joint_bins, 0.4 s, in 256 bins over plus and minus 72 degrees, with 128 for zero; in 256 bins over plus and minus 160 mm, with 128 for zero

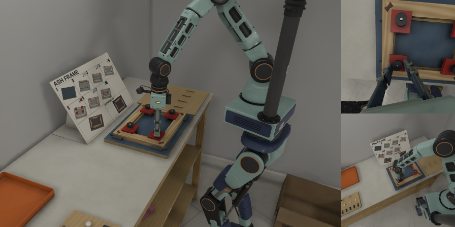R joints -28 34 28 114 -26 37 -143, 308 353 67, 1 2 -100, 59 -81 -1, 38. Torso joints 402. Base. Camera -371 1191 772, 51 -70 -50, -80 -61 4

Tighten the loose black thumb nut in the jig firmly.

121 126 119 128 137 126 161 46 128 128 128 128
